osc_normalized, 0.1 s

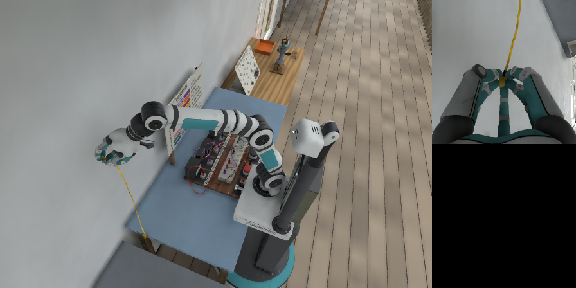R 601 416 1456, 61 41 -68, -6 88 47, 16, tips 0 -18 146, 16 -4 146, 6 8 145, -11 17 146, -16 -5 146. Base. Camera 70 810 2196, 21 -62 -76, -93 -37 4

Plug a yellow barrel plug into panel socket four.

[0.000, 0.000, 0.000, 0.000, 0.000, 0.000, 0.98, 0.000, 0.000, 0.000, 0.000, 0.000, 0.000, 0.000, 0.000, 0.000, 0.006, 0.006, 0.000, 0.000, 0.000, 0.000, 0.000, 0.000, 0.000]
